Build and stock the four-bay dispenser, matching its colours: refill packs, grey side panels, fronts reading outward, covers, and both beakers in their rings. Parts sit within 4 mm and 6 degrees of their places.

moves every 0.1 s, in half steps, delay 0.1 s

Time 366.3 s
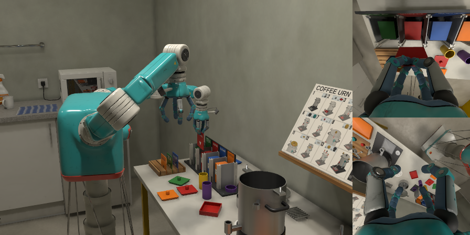C514 R495578556500600500483500599060t500463623i536500623m500536623r464500623e453557508 L526639717497600508589506456001t500507622i508500622m500493623r493500622e467585753

hold
hold
hold
L496496499
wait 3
L500506500500502502500
L500514500
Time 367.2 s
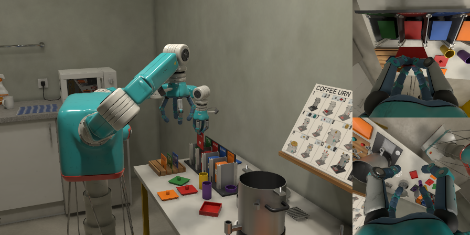C514 R495578556500600500483500599060t500463623i536500623m500536623r464500623e453557508 L525640717496600508589507455001t500507622i508500622m500493623r493500622e467586753

L500516500500502502500
L500512500
L498510498
L498508498
L499506496
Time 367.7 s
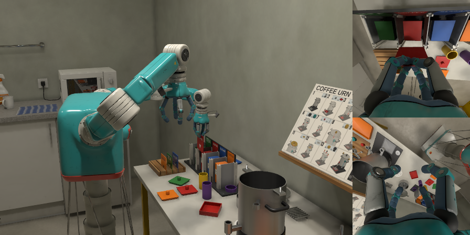C514 R495578556500600500483500599060t500463623i536500623m500536623r464500623e453557508 L526643717496600508589508455001t500507622i508500622m500493623r493500622e468588753

L501504496
L500508498
L498512500498500498500
L495520509492500497500
L494532515485500496500
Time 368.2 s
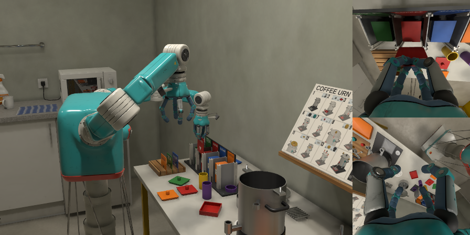C514 R495578556500600500483500599060t500463623i536500623m500536623r464500623e453557508 L526647717497600506589506454001t500507622i508500622m500493623r493500622e467590754

L495554511487500496500
L497570504
L498568500
L498558500
L498544500
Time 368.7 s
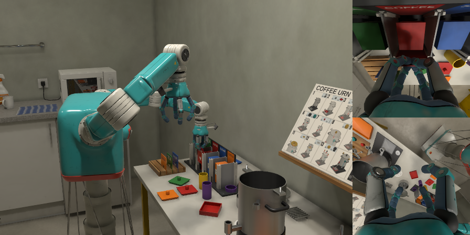C514 R495578556500600500483500599060t500463623i536500623m500536623r464500623e453557508 L525663718498600500589502454001t500507622i508500622m500493623r493500622e465599756

L498532500
L498516500t500482487i472499477m499530475r529499476
L496512501i472499477m499531475r529499476
L498504502t500479485i469499473m499533471r532499472
L498496502t500483488i474499480m499528478r527499479
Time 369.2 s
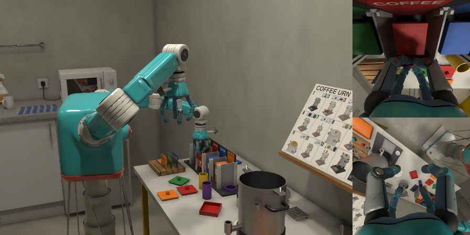C514 R495578556500600500483500599060t500463623i536500623m500536623r464500623e453557508 L525666718499600500589501454001t500507622i508500622m500493623r493500622e465600756

L496494502t500494496i490500494m500511494r510500494
L496494501t500501500i501500500m500499500r499500500
Lt500502500i502500500m500498500r498500500
Lt500502500i503500500m500497500r497500500
Lt500503499i503500499m500497499r497500499
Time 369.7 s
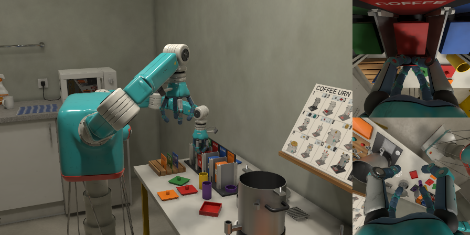C514 R495578556500600500483500599060t500463623i536500623m500536623r464500623e453557508 L525666719499600500589501454008t500511622i511500622m500490623r490500623e465600756

hold
Li502500500
Li501500500
L500496500i499500500
Li499500500
Lt500500501i500500501m500497501r498500501
Lt500501501i501500501
L498494500t500501501i502500501r498500501
L498482500t500501501m500499500
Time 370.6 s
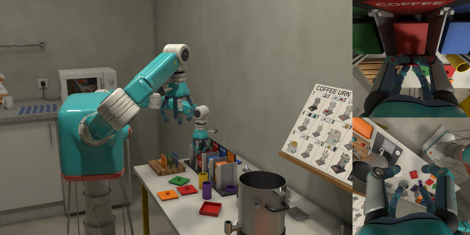C514 R495578556500600500483500599060t500463623i536500623m500536623r464500623e453557508 L525665719499600500589501454014t500513622i513500623m500486623r487500623e465600756

L496466501t500505501i505500501m500495500r495500501
L484448500r495500500
L466440502500498500500i504500500
L439458510
L416480519498496502500t500501500
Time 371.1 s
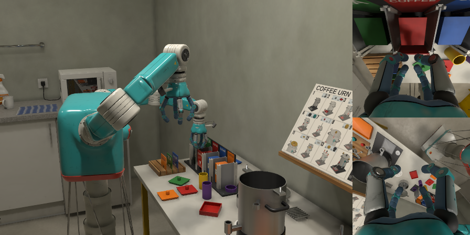C514 R495578556500600500483500599060t500463623i536500623m500536623r464500623e453557508 L520655719499600500589501455023t500518623i518500623m500481623r482500623e461594762

L404498522
L404504520498496502500
L404508520
L406510520
L406512520500498502500
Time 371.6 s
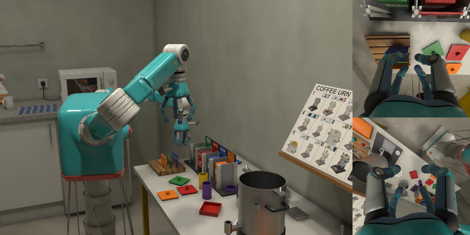C514 R495578556500600500483500599060t500463623i536500623m500536623r464500623e453557508 L495655725498600499590502457024t500519623i518500623m500481623r482500623e444592776

L410512518
L427510515
L449508511498498500500
L472504506
L488500504
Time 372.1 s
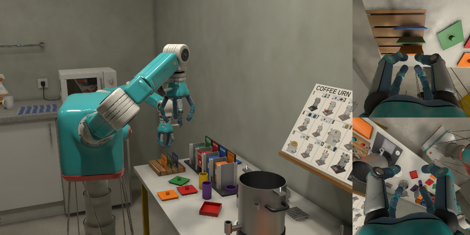C514 R495578556500600500483500599060t500463623i536500623m500536623r464500623e453557508 L476658728497600499591502459024t500519623i518500623m500481623r482500623e431590783

hold
hold
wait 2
L501520496e508508497
L501542494500502500500e513518494
L501554496
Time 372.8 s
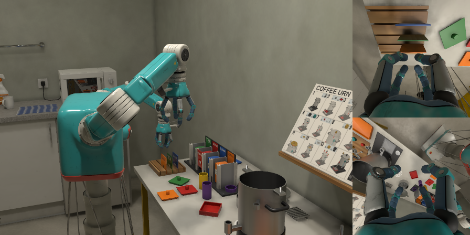C514 R495577556500600500483500599060t500463623i536500623m500536623r464500623e453557508 L476663728497600498591502458024t500519623i518500623m500481623r482500623e433592782

L499556496t500496500i496500500m500505500r504500500
L500544498t500495500i495500500r505500500
L498530498t500495500m500506500
L498514500t500495500i495500500m500506500r505500500
Lt500495500i495500500m500506500r505500500
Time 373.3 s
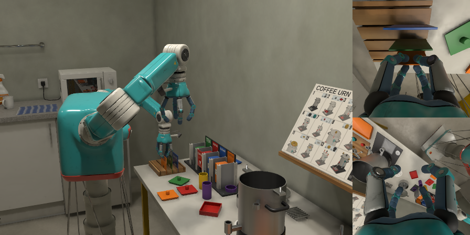C514 R495578556500600500483500599060t500463623i536500623m500536623r464500623e453557508 L476673727497600498591502458014t500514623i514500623m500486624r486500623e434598781

Lt500495500i495500500m500506500r505500500
Lt500495500i495500500m500506500r505500500
Lt500500499i494500500m500501499r506500500
Lt500494496i492500495m500510494r508500495
L500496500t500483489i478500484m500525482r523500484
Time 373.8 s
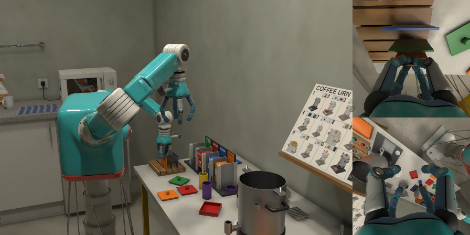C514 R495578556500600500483500599060t500463623i536500623m500536623r464500623e453557508 L476674728497600498591502458007t500510624i509500624m500490624r491500624e434598782

L500480500t500475482i467500470m500535470r533500470
L500460500t500474480i466500468m500536467r534500468
L502444500r534500468
L505434495
L516420486498500498500t500476481
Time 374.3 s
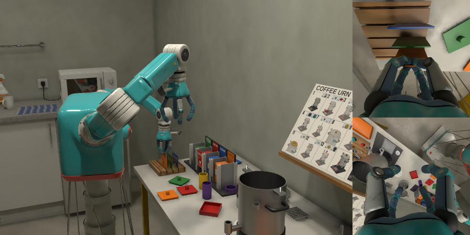C514 R495578556500600500483500599060t500463623i536500623m500536623r464500623e453557508 L477665727497600498591502458001t500507622i507500622m500493623r493500622e433593782

L531408474
L547414460498502498500
L562426450498502498500
L573444442496502497500e571486453
L579454438
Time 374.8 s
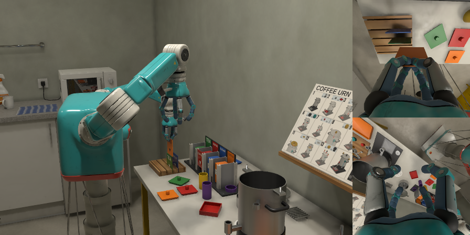C514 R495578556500600500483500599060t500463623i536500623m500536623r464500623e453557508 L489645718499600496590499457001t500507622i507500622m500493623r493500622e446587775

L580466433498502496500
L582476433
L584482433498500496500
L586486433496500497500
L584490433
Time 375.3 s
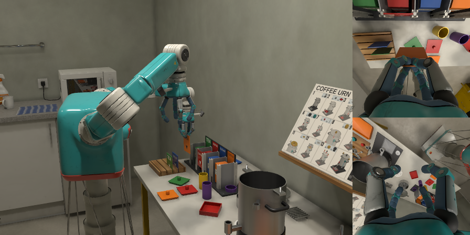C514 R495578556500600500483500599060t500463623i536500623m500536623r464500623e453557508 L511638700501600494590496456001t500507622i507500622m500493623r493500622e465587756

L584494433498502496500
L584498433
L582500435
L568500445
L549500459
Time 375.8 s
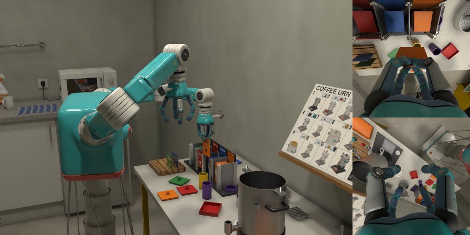C514 R495578556500600500483500599060t500463623i536500623m500536623r464500623e453557508 L536638681502600492589495456001t500507622i507500622m500493623r493500622e478587730

L526500481
hold
L500498500
hold
hold
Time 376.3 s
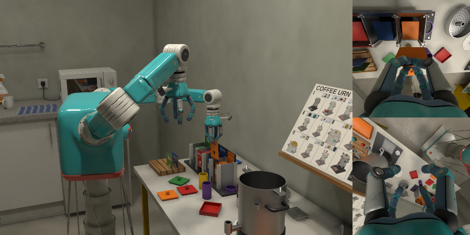C514 R495578556500600500483500599060t500463623i536500623m500536623r464500623e453557508 L539638679503600492589494456001t500507622i507500622m500493623r493500622e479587725

hold
hold
L500508500
L500518498502502502500
L500520498
L500514498
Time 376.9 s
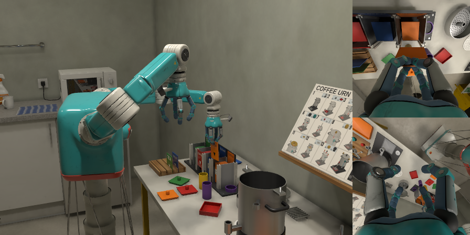C514 R495578556500600500483500599060t500463623i536500623m500536623r464500623e453557508 L540642678502600493589495455001t500507622i507500622m500493623r493500622e479589724

L498510500t500477482i466500468r534500467
L498506500
L498506502
L497506504
L496508502
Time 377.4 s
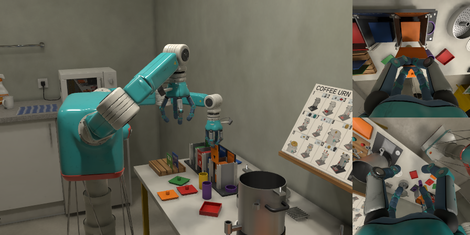C514 R495578556500600500483500599060t500463623i536500623m500536623r464500623e453557508 L539644679502600493589495455001t500507622i507500622m500493623r493500622e479590724

L500512498502500502500
L501520490508500503500
L502532486515500504500
L502552488512500502500
L501568494506500501500
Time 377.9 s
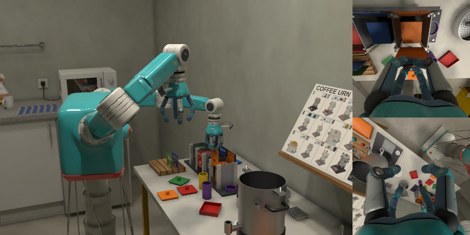C514 R495578556500600500483500599060t500463623i536500623m500536623r464500623e453557508 L540651677499600500589500455001t500507622i507500622m500493623r493500622e480594716

L500568500
L498558500
L498544500
L498532498
L498516500t500476480m500536466r533500468
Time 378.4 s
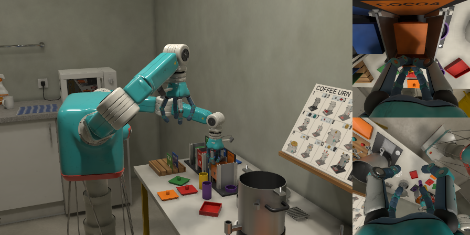C514 R495578556500600500483500599060t500463623i536500623m500536623r464500623e453557508 L540666677499600501589501455001t500507622i507500622m500493623r493500622e480601713

L498514500
L498506500
L498496500t500481487i473500478m500529477r527500478
L498494500t500493496i489500494m500511494r511500494
Lt500501500i501500500m500499500r499500500
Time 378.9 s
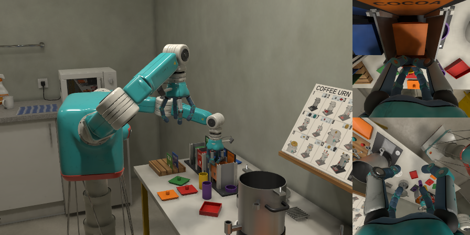C514 R495578556500600500483500599060t500463623i536500623m500536623r464500623e453557508 L540666677499600501589501455001t500507622i507500622m500493623r493500622e480601713

Lt500502500i502500500m500498500r498500500
Lt500503500i503500500m500497500r497500500
Lt500503499i503500499m500497499r497500499
hold
Li502500500
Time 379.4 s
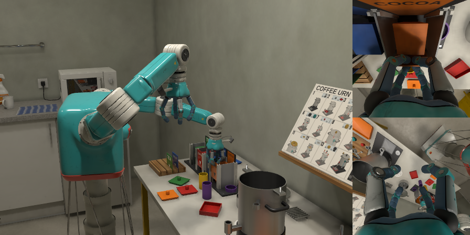C514 R495578556500600500483500599060t500463623i536500623m500536623r464500623e453557508 L540666677499600501589501455011t500512621i512500622m500488622r488500622e480601713

Lm500499500
Lt500501501i502500501m500498501r498500501
Lm500498501
Lt500502501r498500501
hold
L498494500i501500500m500499500
L498480500
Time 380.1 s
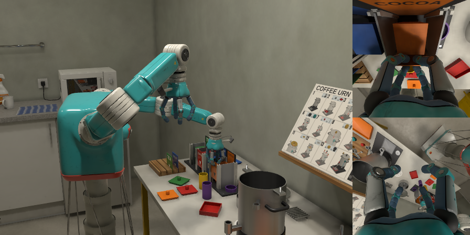C514 R495578556500600500483500599060t500463623i536500623m500536623r464500623e453557508 L540666677499600501589501455015t500514623i514500623m500486623r486500623e480601714

L496462501t500505500i505500500m500495500r495500500
L483448510
L465444525
L446460549500498502500
L432480565498496502500
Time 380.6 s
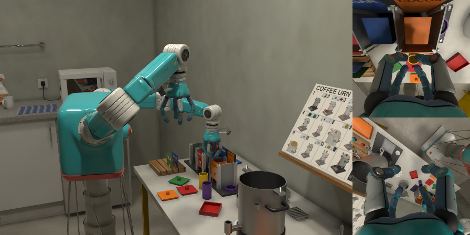C514 R495578556500600500483500599060t500463623i536500623m500536623r464500623e453557508 L532654684499600501590502456024t500519623i519500623m500481623r481500623e478594727

L425496574
L423500574
L425502574498498502500
L427502572
L425506572498498502500
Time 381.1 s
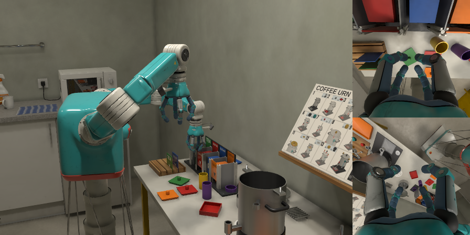C514 R495578556500600500483500599060t500463623i536500623m500536623r464500623e453557508 L512655704498600500590501457024t500519623i519500623m500481623r481500623e466593755

L425506574
L425506574498498502500
L425506574
L427508572
L430508569
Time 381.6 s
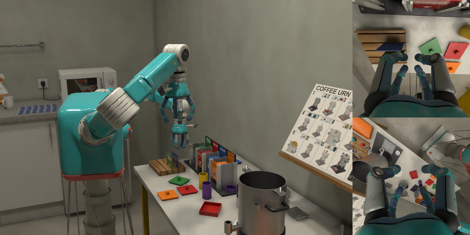C514 R495578556500600500483500599060t500463623i536500623m500536623r464500623e453557508 L494657722498600499591502459024t500519623i519500623m500481623r481500623e447591775

L441508558
L457504542
L477502523
hold
hold
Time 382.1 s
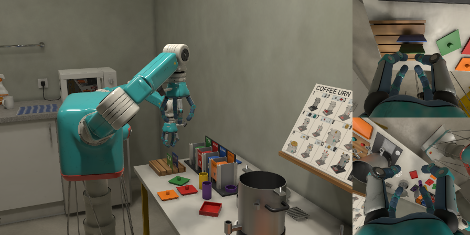C514 R495578556500600500483500599060t500463623i536500623m500536623r464500623e453557508 L485659731497600499591502458024t500519623i519500623m500481623r481500623e435589781

hold
L498496500
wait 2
L500498500
L500502500
L498518498502498498500
L494538497501498496500
L494552497501500496500
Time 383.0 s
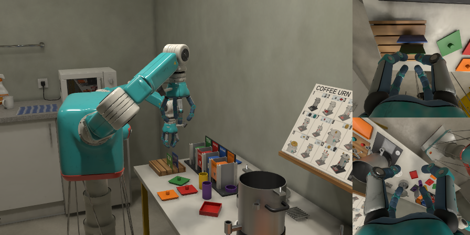C514 R495578556500600500483500599060t500463623i536500623m500536623r464500623e453557508 L484662731498600499591501459024t500519623i519500623m500481623r481500623e435591781

L496554497501500496500t500497500i496500500m500504500r504500500
L498544498m500505500
L498530500t500496501i495500500m500505500r504500500
L500514500t500496501i495500500m500505500r505500500
Lt500496500i495500500m500505500r505500500
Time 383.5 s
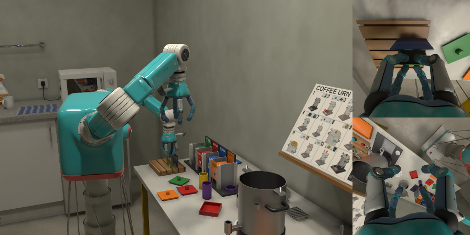C514 R495578556500600500483500599060t500463623i536500623m500536623r464500623e453557508 L484674731500600500591500459015t500515623i514500623m500486623r485500623e436597781

Lt500494500i495500500m500506500r505500500
Lt500495500i495500500m500506500r505500500
Lt500495500i495500500m500506500r505500500
Lt500499500i499500500m500503499r502500500
L498496500t500489493i484500490m500517489r515500490
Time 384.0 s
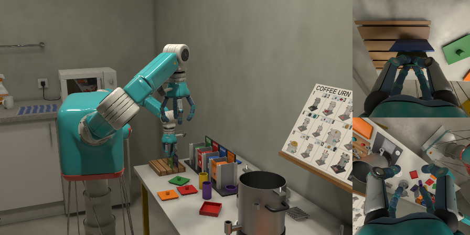C514 R495578556500600500483500599060t500463623i536500623m500536623r464500623e453557508 L484673731501600500591500459006t500510624i510500624m500491625r490500624e436597781

L498482500t500479484i471500476m500530475r528500477
L498462500t500473478i464500465m500536464r535500466
L500448498t500475480i466500468m500535466r533500469
L502436498502500500500t500476481
L508420501504502501500
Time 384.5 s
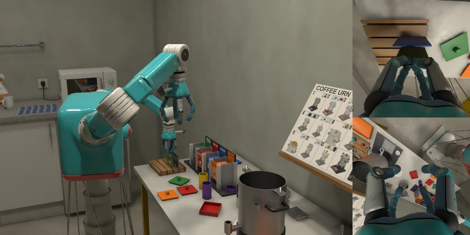C514 R495578556500600500483500599060t500463623i536500623m500536623r464500623e453557508 L484665731501600500591500459001t500507622i508500622m500493623r493500622e435592781

Re500502500 L519404504504502503500e511452493
L537402505504502503500e524454485
L554412509506504503500
L572430513506504503500
L587448515
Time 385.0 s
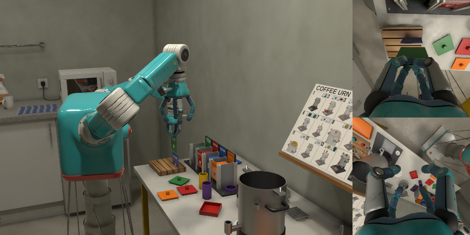C514 R495578556500600500483500599060t500463623i536500623m500536623r464500623e453557508 L493643733498600505590504457001t500507622i508500622m500493623r493500622e442583777

L597468518504502501500
L595486518
L578500514
L558504513
L529502508
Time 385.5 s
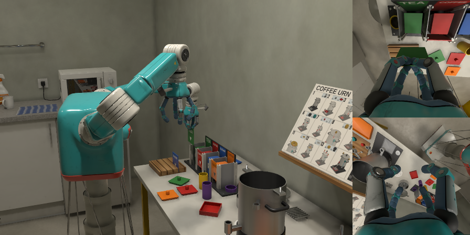C514 R495578556500600500483500599060t500463623i536500623m500536623r464500623e453557508 L517638737497600508590506456001t500507622i508500622m500493623r493500622e456584767

L508498503
L500498500
hold
L498498500502500500500
hold
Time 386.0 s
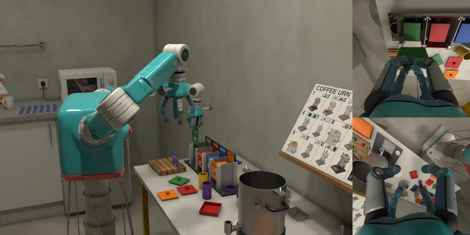C514 R495578556500600500483500599060t500463623i536500623m500536623r464500623e453557508 L520639738497600508590506456001t500507622i508500622m500493623r493500622e457584766

hold
L494506501502502502500
L490514503507502505500
L492516503
L498512500
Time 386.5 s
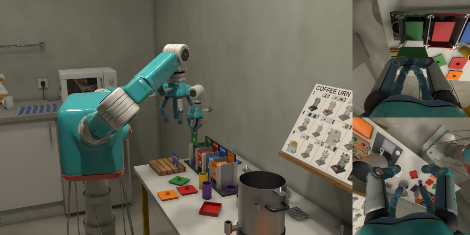C514 R495578556500600500483500599060t500463623i536500623m500536623r464500623e453557508 L519642739495599512589510456001t500507622i508500622m500493623r493500622e457585766

L498510498
L498508498
L499506496
L501506496
L500508498
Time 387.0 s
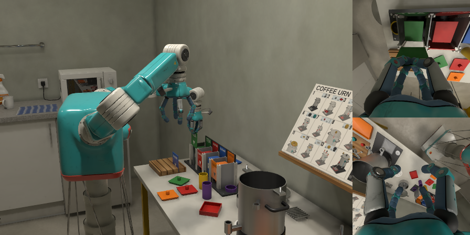C514 R495578556500600500483500599060t500463623i536500623m500536623r464500623e453557508 L519644738495599512589510456001t500507622i508500622m500493623r493500622e458587765

L498512502498500498500
L495522509492500497500
L494534515485500496500
L494554513487500496500
L497568506
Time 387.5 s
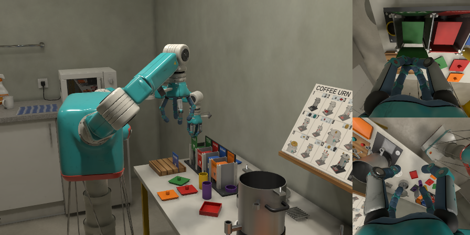C514 R495578556500600500483500599060t500463623i536500623m500536623r464500623e453557508 L518655740498600503589504455001t500507622i508500622m500493623r493500622e454591768

L498568500t500477482m501535465
L498558500
L498544502
L498532502
L498516502
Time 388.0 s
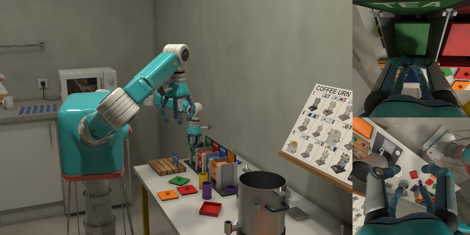C514 R495577556500600500483500599060t500463623i536500623m500536623r464500623e453557508 L518666740498600503589503455001t500507622i508500622m500493623r493500622e455598767

hold
L498508502
L498498502t500481487i472500478m500529477r527500479
L498496502t500493496i489500494m500511494r510500494
Lt500501500i501500500m500499500r499500500
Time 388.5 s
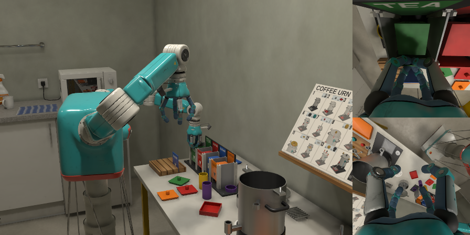C514 R495578556500600500483500599060t500463623i536500623m500536623r464500623e453557508 L518666740497600503589504455001t500507622i508500622m500493623r493500622e455598768

Lt500502500i502500500m500498500r498500500
Lt500503500i503500500m500497500r497500500
Lt500503499i503500499m500497499r497500499
hold
Li502500500
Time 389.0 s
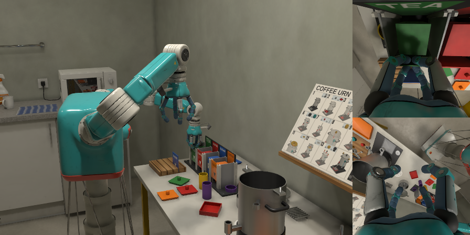C514 R495578556500600500483500599060t500463623i536500623m500536623r464500623e453557508 L518666740498600503589504455010t500512622i512500622m500488623r488500622e455598768

hold
Lt500501501i502500501m500497501r499500501
Lt500502501r498500501
Lr498500501
Lt500501501m500499500
L498494498r499500501
L498482498
L496466499t500504500i505500500m500496500r495500500
L488448498r496500500
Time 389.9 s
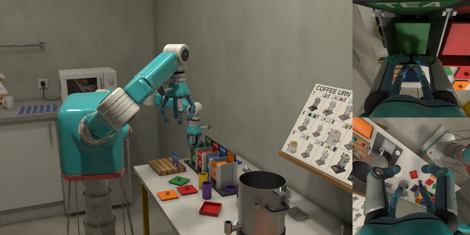C514 R495578556500600500483500599060t500463623i536500623m500536623r464500623e453557508 L518662740498600503589504455017t500515623i515500623m500485623r485500623e454596768

L473440495498498498500
L446460491498496496500m500498500
L422488486498494496500t500501500e445480541
L409508485496494499500e443488540
L413516485496496499500e444494535
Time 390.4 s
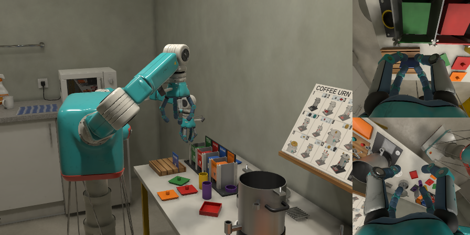C514 R495577556500600500483500599060t500463623i536500623m500536623r464500623e453557508 L505655737500600502591501458023t500518623i519500623m500482623r482500623e444590777

L430520487e457500526
L451512492
L473506495
hold
hold
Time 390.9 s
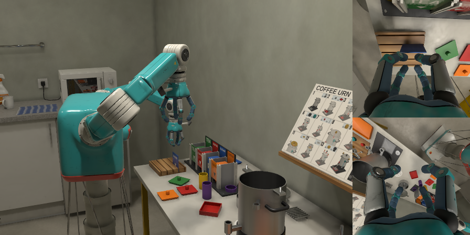C514 R495577556500600500483500599060t500463623i536500623m500536623r464500623e453558508 L491659735501600500591500459024t500519623i519500623m500481623r482500623e437590780

hold
L498498500
hold
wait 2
L502518498500498500500
L503540494
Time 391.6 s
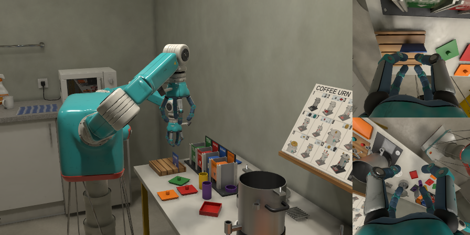C514 R495578556500600500483500599060t500463623i536500623m500536623r464500623e453557508 L491660735500600500591500459024t500519623i519500623m500481623r482500623e437591780

L503554494
L502556498t500496500i497500500m500504500r504500500
L500544498t500495500i496500500m500505500r505500500
L500530498t500495500m500505500r505500500
L500514500t500495500i496500500m500505500r505500500
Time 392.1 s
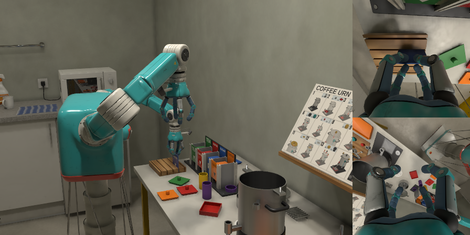C514 R495578556500600500483500599060t500463623i536500623m500536623r464500623e453558508 L492674734500600500592500460014t500514623i515500623m500486623r486500623e440598779

Lt500495500i496500500m500505500r505500500
Lt500495500i496500500m500505500r505500500
Lt500495500i495500500m500506500r506500500
Lt500499500m500506500r502500500
Lt500500499i495500500m500501499r500500499
